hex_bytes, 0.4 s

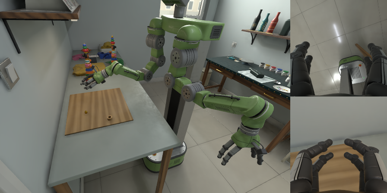R -401 481 844, -88 45 -16, -18 0 98, 25, tips 18 -21 146, 18 21 146, -18 21 146, -18 -21 147. L 434 540 345, 9 98 -17, -100 9 1, 126, tips 18 74 147, 18 -74 147, -18 -74 147, -18 74 147. Base. Camera 664, 2 56 83, 100 -4 0

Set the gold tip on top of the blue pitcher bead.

53D4879BB94D837750CB9800800800800800800800800800800800800800800800800800800000800800800800800800800800800800800800800800800
